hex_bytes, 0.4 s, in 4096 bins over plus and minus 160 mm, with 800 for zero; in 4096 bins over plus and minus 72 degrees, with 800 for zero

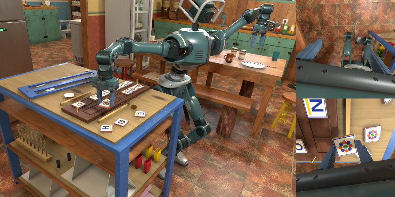R -163 462 891, 0 100 -1, 94 0 -34, 49. L 707 247 1399, 0 100 0, -74 0 -67, 110. Base. Camera 557, 3 43 90, 100 -7 0

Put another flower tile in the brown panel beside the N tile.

9A654B9187FF801946A2D800800800800800800000800800800
